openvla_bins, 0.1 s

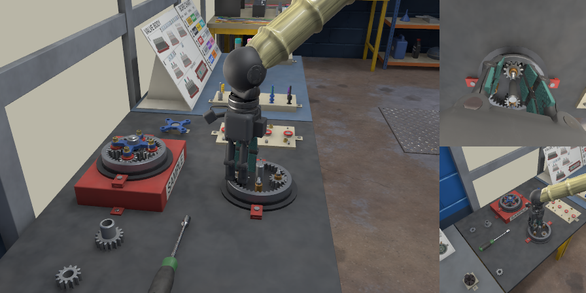R 49 50 878, -1 88 47, 40 -43 81, 44. Base. Camera 509, 0 -88 -47

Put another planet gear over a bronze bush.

127 122 124 128 128 128 99 128 128 128
